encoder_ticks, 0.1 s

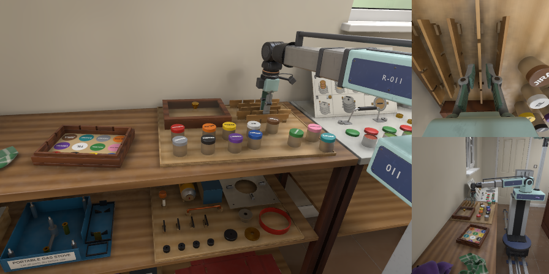R joints 82 84 71 144 0 -84 -79, 141 -666 52, 0 0 -100, 6 100 0, 22. Torso joints 675. Base. Camera 641 278 487, -23 -84 -49, -97 24 4
2983,3008,71,144,2049,1089,1155,22,675,0,0,2048

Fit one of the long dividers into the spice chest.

2983,2993,72,144,2049,1104,1155,22,675,0,0,2048
